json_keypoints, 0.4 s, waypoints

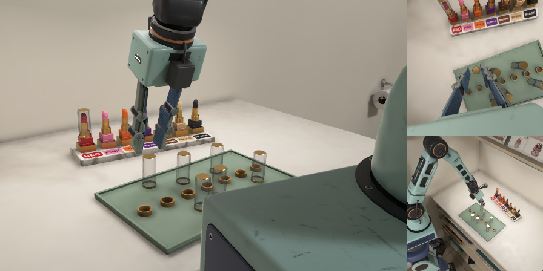R 503 59 98, 34 6 -94, 19 -98 0, 32. Camera -92 263 328, 84 -43 -34, -44 -90 4
{"arm": {"points": [462.3, 51.8, 210.9, 498.5, 84.9, 98.4, 508.3, 34.0, 98.5]}}

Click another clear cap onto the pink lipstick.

{"arm": {"points": [462.6, 50.4, 179.0, 497.8, 83.9, 66.3, 507.5, 33.0, 66.1]}}
